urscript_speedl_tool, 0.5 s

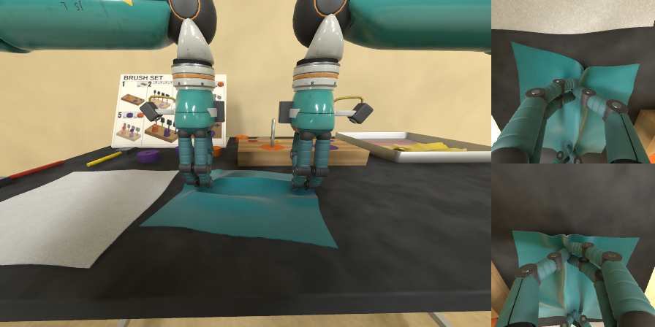R 96 129 252, 0 100 -2, -3 -2 -100, 0, tips 0 -12 144, 12 0 142, -12 -3 145. L -76 128 265, -1 100 0, 4 0 100, 0, tips 0 8 143, 12 -1 144, -12 -3 144. Base. Head 0 20. Camera 154, 0 34 94, 100 0 0

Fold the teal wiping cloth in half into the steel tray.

speedl(in_tool([0.000, 0.001, -0.069, 0.00, 0.00, 0.00]), a=5) # right
rq_move(254) # right
set_thumb([0.000, 0.000, 0.000]) # right
set_index([0.000, 0.000, 0.000]) # right
set_middle([0.000, 0.000, 0.000]) # right
speedl(in_tool([0.000, 0.000, -0.069, 0.00, 0.00, 0.00]), a=5) # left
rq_move(255) # left
set_thumb([0.000, -0.003, 0.000]) # left
set_index([0.000, 0.002, -0.001]) # left
set_middle([0.000, 0.000, 0.000]) # left
set_base([0.000, 0.000, 0.000])
set_head([0.00, 0.00])
